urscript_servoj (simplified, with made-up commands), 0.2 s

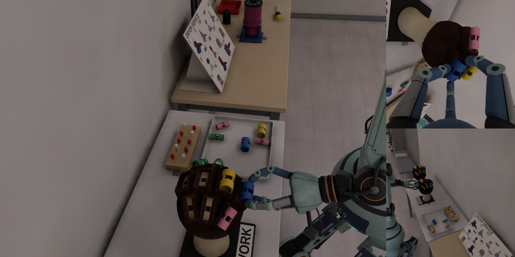R joints -30 -4 141 -98 65 143, 404 -14 201, 71 -60 -37, 30 -23 93, 44, tips 0 -8 147, 36 21 147, -36 20 147. Torso joints 152. Base. Camera 738 389 867, -31 -69 -65, -89 46 -5
servoj([-0.5161, -0.0697, 2.4668, -1.7078, 1.1352, 2.4978])
rq_move(176)
set_thumb([0.000, -0.008, 0.147])
set_index([0.036, 0.021, 0.147])
set_middle([-0.036, 0.020, 0.147])
set_torso([0.152])
set_base([0.000, 0.000, 0.0000])

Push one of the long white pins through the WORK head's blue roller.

servoj([-0.5268, -0.0770, 2.4685, -1.6971, 1.1418, 2.4910])
set_thumb([0.000, -0.007, 0.146])
set_index([0.035, 0.020, 0.147])
